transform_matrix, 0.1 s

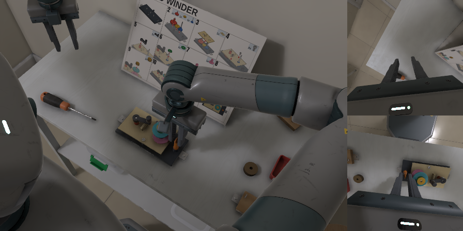R 434 -6 81, 0 0 -100, 0 100 0, 18. L 498 456 129, 0 0 -100, 70 -71 0, 44. Base. Camera 79 -203 850, 46 27 -85, 55 -84 3
right matrix: -1.000 -0.003 -0.002 0.434 -0.003 1.000 -0.002 -0.006 0.002 -0.002 -1.000 0.081; gripper: 0.018
left matrix: 0.713 0.701 -0.004 0.498 0.701 -0.713 0.003 0.456 -0.001 -0.005 -1.000 0.129; gripper: 0.044
base: 0.000 0.000 0.000

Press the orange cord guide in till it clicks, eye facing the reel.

right matrix: -1.000 -0.003 -0.003 0.434 -0.003 1.000 -0.003 -0.006 0.003 -0.003 -1.000 0.084
left matrix: 0.713 0.701 -0.004 0.499 0.701 -0.713 0.002 0.456 -0.001 -0.004 -1.000 0.129
